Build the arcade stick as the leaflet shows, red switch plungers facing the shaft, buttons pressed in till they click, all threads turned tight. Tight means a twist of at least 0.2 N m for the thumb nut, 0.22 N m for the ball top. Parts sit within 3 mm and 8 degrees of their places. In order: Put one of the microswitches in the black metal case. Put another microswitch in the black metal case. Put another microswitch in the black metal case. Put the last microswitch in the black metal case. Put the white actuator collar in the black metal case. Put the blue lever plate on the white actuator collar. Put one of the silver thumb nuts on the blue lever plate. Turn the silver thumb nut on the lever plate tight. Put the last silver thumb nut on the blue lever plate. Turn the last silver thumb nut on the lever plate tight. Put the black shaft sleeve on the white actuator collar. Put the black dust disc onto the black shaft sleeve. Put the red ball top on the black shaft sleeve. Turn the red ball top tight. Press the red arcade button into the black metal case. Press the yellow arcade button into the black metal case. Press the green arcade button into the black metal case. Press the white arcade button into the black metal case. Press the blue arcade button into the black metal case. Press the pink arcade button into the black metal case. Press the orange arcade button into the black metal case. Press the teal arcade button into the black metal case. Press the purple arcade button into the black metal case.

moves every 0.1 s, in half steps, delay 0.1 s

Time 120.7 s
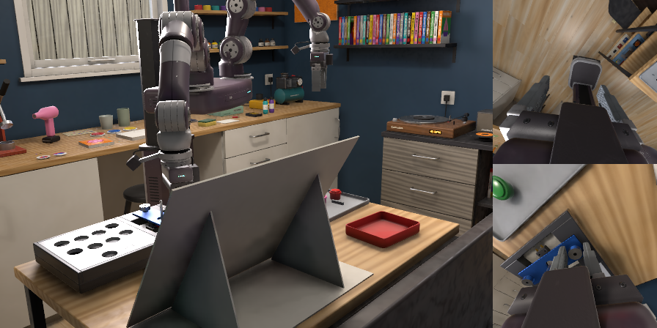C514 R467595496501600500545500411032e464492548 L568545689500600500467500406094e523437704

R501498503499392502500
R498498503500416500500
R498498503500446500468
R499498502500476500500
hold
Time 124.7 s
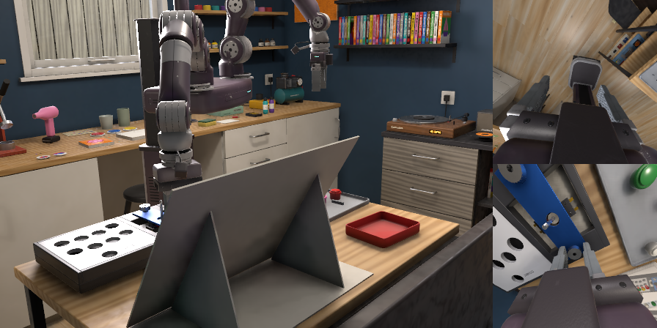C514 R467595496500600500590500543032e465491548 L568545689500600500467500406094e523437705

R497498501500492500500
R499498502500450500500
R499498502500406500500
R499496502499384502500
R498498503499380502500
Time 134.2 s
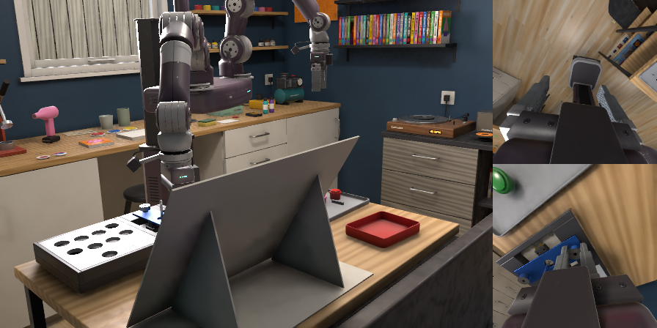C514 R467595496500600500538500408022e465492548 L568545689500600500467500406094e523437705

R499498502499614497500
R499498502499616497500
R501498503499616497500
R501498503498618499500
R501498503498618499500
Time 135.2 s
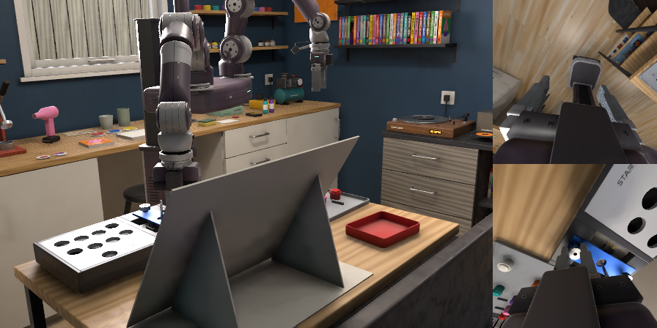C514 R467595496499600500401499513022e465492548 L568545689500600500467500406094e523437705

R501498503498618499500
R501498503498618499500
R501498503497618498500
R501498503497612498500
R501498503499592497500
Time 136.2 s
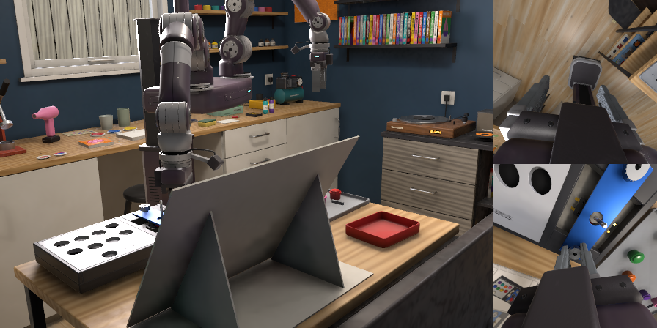C514 R467595496499600501505499600022e465493548 L568545689500600500467500406094e523437705

R501498503498504499500
R501498503498528499500
R501498503498550499500
R501498503498540499500
hold
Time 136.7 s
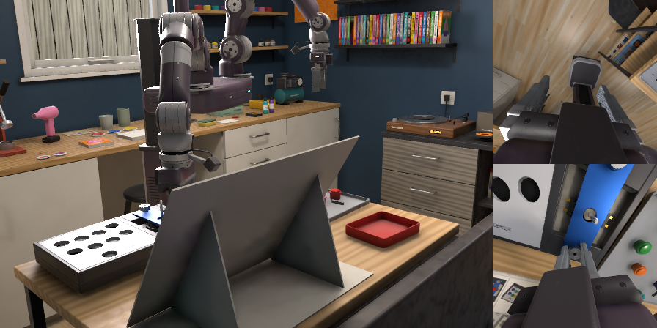C514 R467595496500600500526500596022e465493548 L568545689500600500467500406094e523437705

hold
hold
R501498503500504500510
hold
hold
hold
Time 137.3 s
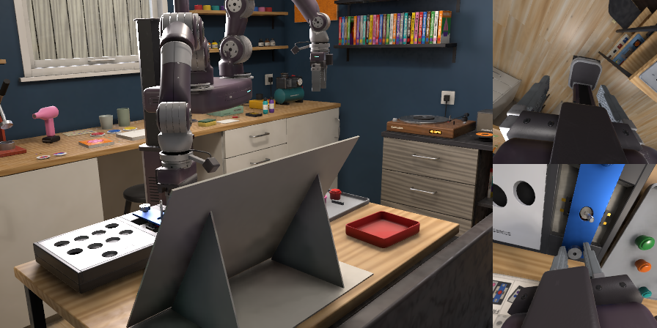C514 R467596496499600500530500595032e465493548 L568545689500600500467500406094e523437705

hold
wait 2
R498472503
R499448504
R506436516
R518438534500500500497
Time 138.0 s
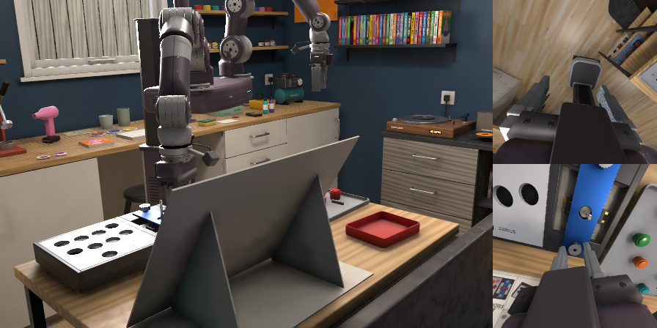C514 R467591496500600500530500595032e465488549 L568545689500600500467500406094e523437705

R534448561
R551464586
R562484603e538432537 Le500502500
R568496612503498499497
R568504614
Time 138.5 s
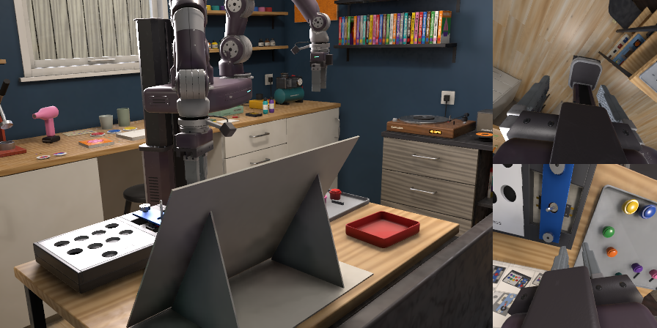C514 R477580513499600499530501595029e471470558 L568545689499600500467500406094e523437705

R567506616
R567506616501500498500
R567506616
R567506616
R569506617
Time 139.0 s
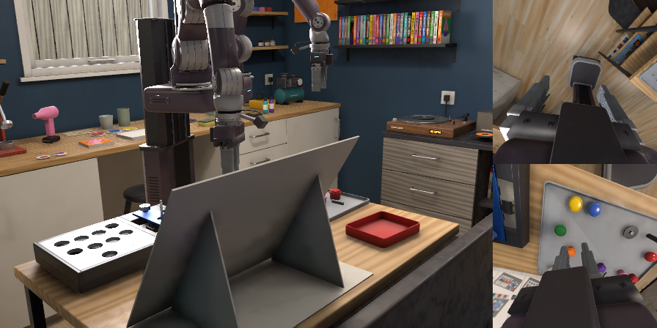C514 R494582542499600499530501595026e484461569 L568545689500600501467500406094e522437704

R570506616
R567506616
R566508615504500498500
R564512609
R557522595
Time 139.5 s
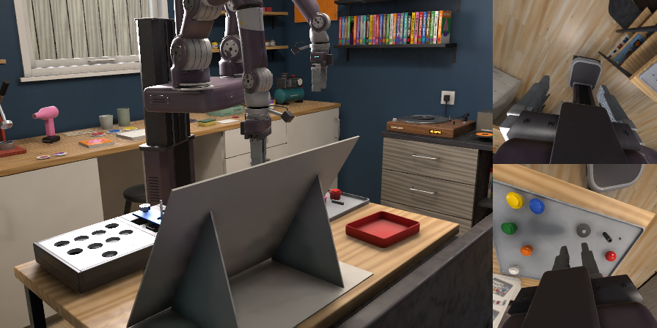C514 R512584571499600499530501595026e500458584 L568545689500600500467500406094e522437705

R543532576
R526540548
R512542522
R506530506
R502516501
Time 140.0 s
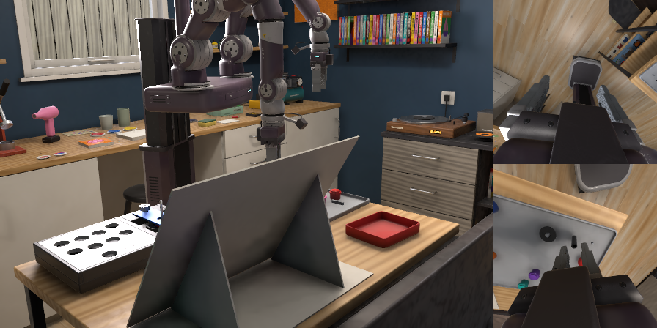C514 R521592588499600500530500595026e513466592 L568545689500600500467500406094e522437705

hold
hold
hold
hold
R498514499
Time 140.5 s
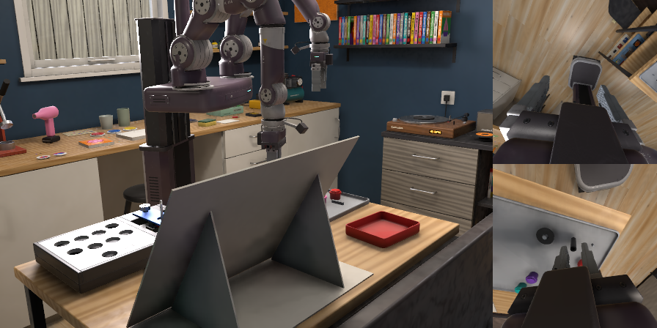C514 R521595588499600500530500595026e514468592 L568545689500600500467500406094e522437705

R498530496e499532497 Le500502500
R497536498e497538498 Le498502499
R497530501e497532501 Le500500500
R499518502e501518498
Re503508499
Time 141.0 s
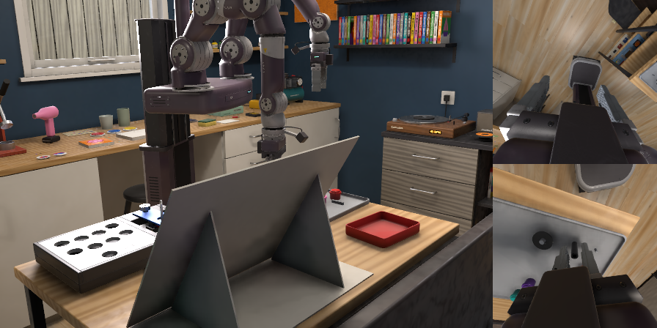C514 R521601587499600501530500595026e514475592 L568545689500600500467500406094e522437705

hold
R497498501498500499474
hold
R499498502500500500500
hold
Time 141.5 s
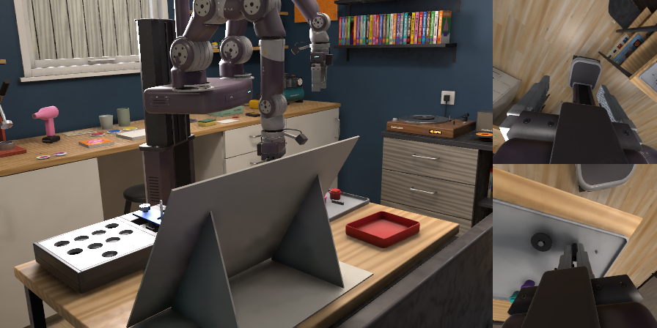C514 R521602587500600500530500595012e514476592 L568545689499600500467500406094e522437705

hold
R499498502
hold
hold
R499474502e486478510
R497448498e470456516
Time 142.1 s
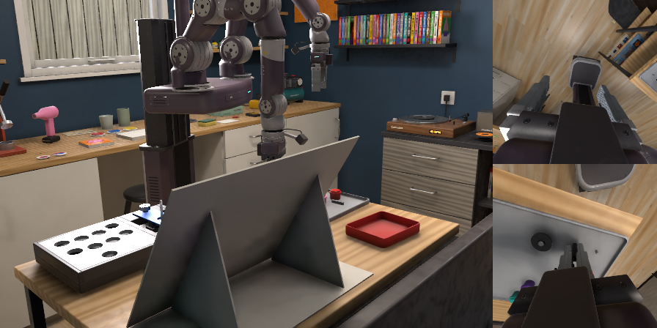C514 R521602587500600500530500595011e515476592 L568545689499600500467500406094e522437705

R484426485e452436511
R469416467
R449420443
R430434420
R419450406
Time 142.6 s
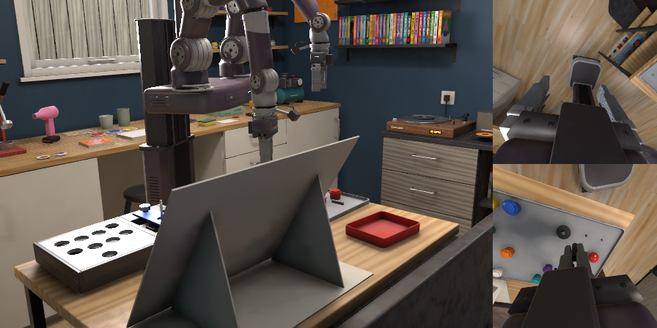C514 R514583579501600500530499595011e501460592 L568545689499600500467500406094e522437705

R414462402
R410472400
R409476399
R409476399
R410476400498500503500
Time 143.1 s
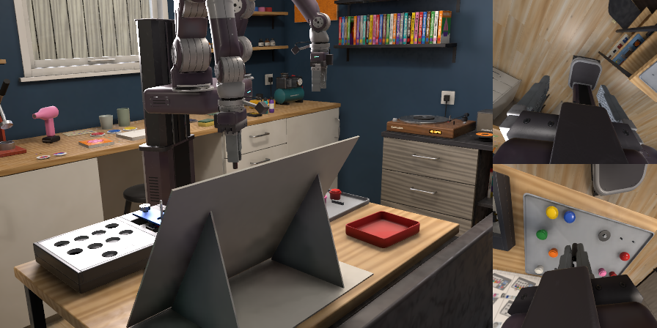C514 R492575553501600501530498595011e482455581 L568545689499600500467500406094e522437705

R410478400
R410478400
R410478400
R412478401
R414482405
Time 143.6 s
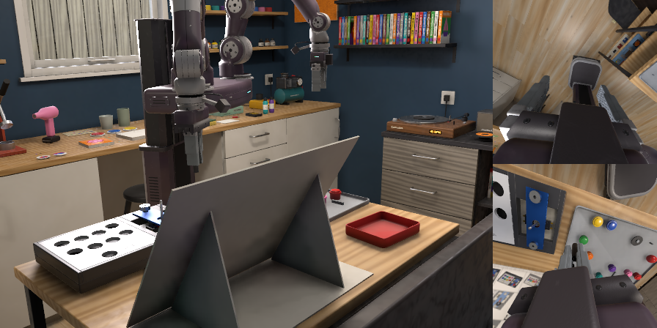C514 R470570526501600501530499595011e467458571 L568545689499600500467500406094e522437705

R421490412
R437510432
R458528455
R478540478
R493542493
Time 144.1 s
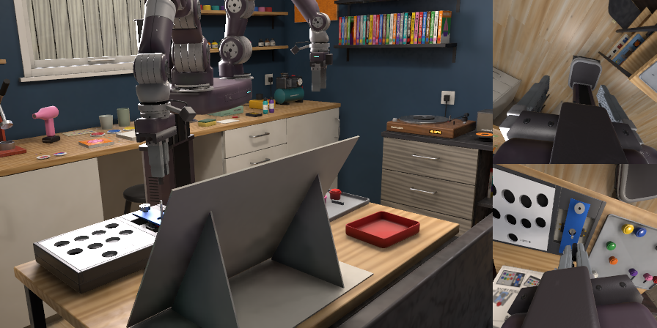C514 R455572508501600501530499595011e458468561 L568545689500600500467500406094e522437705

R498532499
R499516502
hold
R499500502
hold
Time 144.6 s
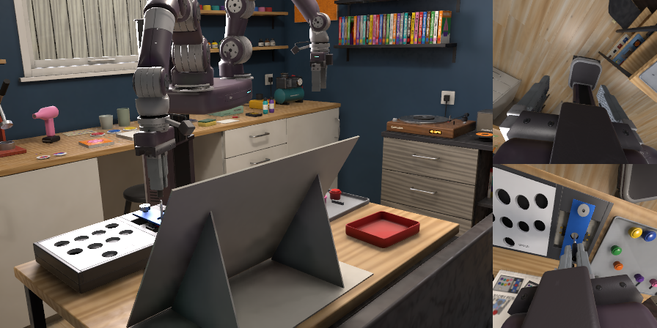C514 R454578508500600500530500595011e457473558 L568545689500600500467500406094e522437705

hold
R501504503
R501512503
R501514503
R499510502
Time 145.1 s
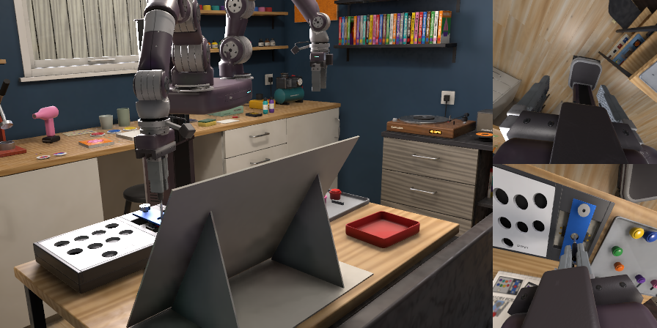C514 R454580508500600501530499595011e457474557 L568545689500600500467500406094e522437705

R498506503
hold
hold
hold
R501516503
R499534502
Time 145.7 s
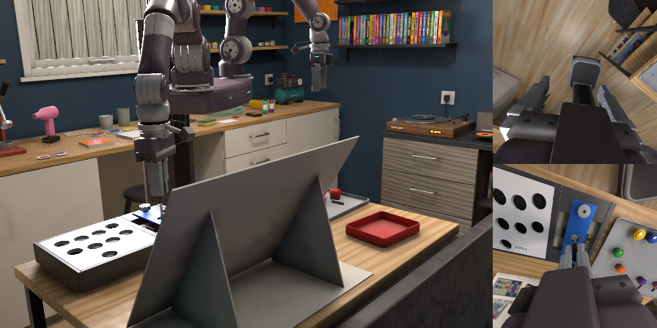C514 R454582508500600500530499595011e457475557 L568545689500600500467500406094e522437705

R499544502
R499542502
R501532503
R499520502497500501500
R501510503
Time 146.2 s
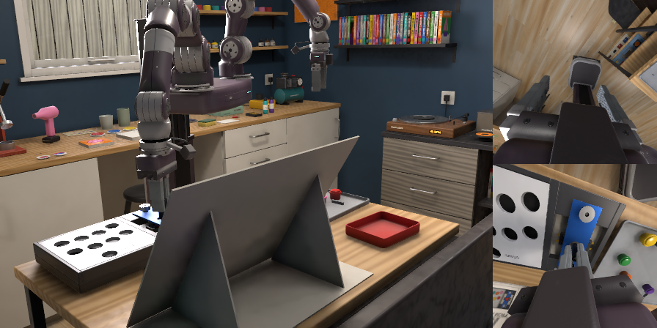C514 R454592508500600501530499595011e457483554 L568545689500600500467500406094e522437705

hold
hold
hold
R499502502500500500510
R499502502500500500506
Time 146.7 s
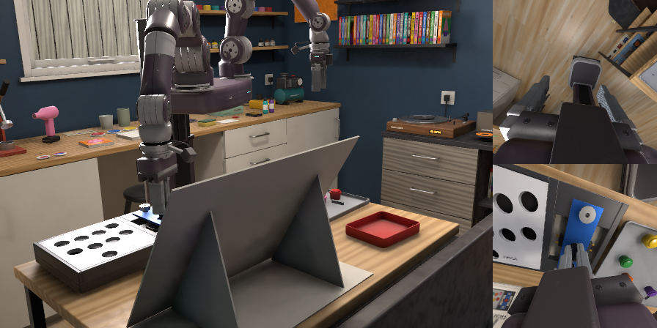C514 R454593508500600500530500595011e457483554 L568545689500600500467500406094e522437705

hold
hold
hold
R499496504
hold
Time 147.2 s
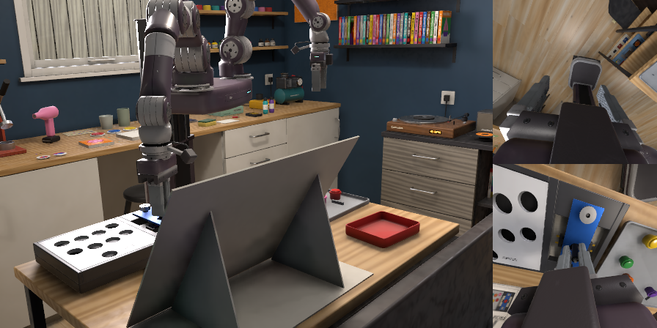C514 R454593508500600500530500595017e457484554 L568545689500600500467500406094e522437705

hold
hold
R499472502
R501446503500500500504
R503428507
R509426515500500500507
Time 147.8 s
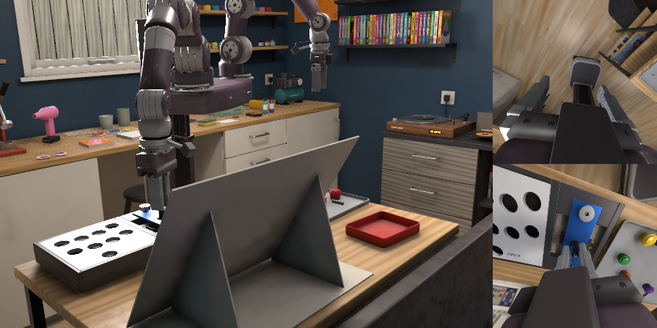C514 R454588508500600500530500595021e457479555 L568545689500600500467500406094e522437705

R527440532
R546460554500500500510
R564486578
R578504592503500499511
R585518599
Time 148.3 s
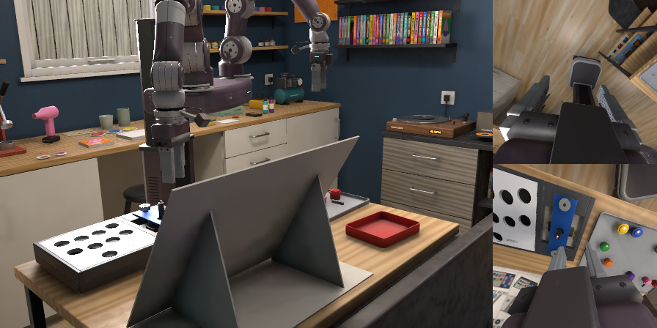C514 R463576518500600499530501595038e463465564 L568545689500600500467500406094e522437705

R586524602501500498504
R585528604501500498500
R585528604
R588526603
R588526603
